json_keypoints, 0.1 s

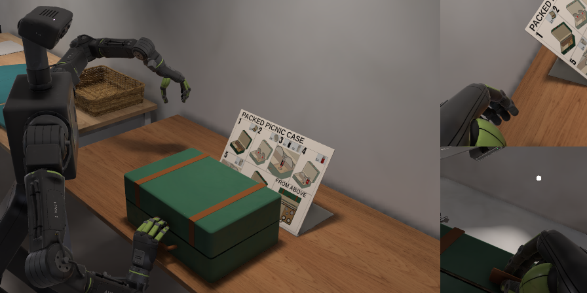R 317 -231 109, 61 78 16, -14 -9 99, 4, tips 16 37 125, 21 56 125, 4 56 125, -12 55 122, -27 53 109. L 445 320 274, 0 1 -100, -100 -1 0, 50, tips 15 -14 124, 21 -79 125, 4 -80 125, -13 -80 121, -28 -82 109. Base. Camera 239 -1502 1021, 18 87 -46, 98 -20 1
{"right": {"points": [244.4, -324.2, 90.0, 318.8, -229.6, 97.1, 315.5, -231.8, 120.9], "thumb": [15.8, 36.5, 124.9], "index": [21.3, 55.9, 125.3], "middle": [4.2, 55.5, 125.1], "ring": [-12.2, 54.7, 121.5], "little": [-27.4, 52.7, 109.1]}, "left": {"points": [444.6, 319.0, 394.5, 409.6, 319.9, 274.4, 479.8, 320.7, 274.5], "thumb": [14.9, -14.3, 124.3], "index": [21.3, -79.3, 125.4], "middle": [3.9, -79.7, 125.0], "ring": [-12.7, -80.1, 121.5], "little": [-27.8, -81.8, 109.4]}, "base": [0.0, 0.0, 0.000]}

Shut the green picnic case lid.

{"right": {"points": [244.7, -324.8, 89.1, 318.2, -229.8, 98.4, 315.4, -231.7, 118.1], "thumb": [14.7, 49.5, 120.9], "index": [20.9, 52.0, 124.0], "middle": [3.7, 53.1, 123.6], "ring": [-11.9, 52.1, 120.4], "little": [-27.0, 53.1, 109.1]}, "left": {"points": [444.5, 318.7, 394.6, 409.3, 319.6, 274.6, 479.9, 320.4, 274.7], "thumb": [14.9, -14.4, 124.4], "index": [21.5, -79.8, 124.9], "middle": [3.7, -79.8, 125.2], "little": [-27.5, -81.4, 109.2]}, "base": [-0.1, 0.0, 0.000]}
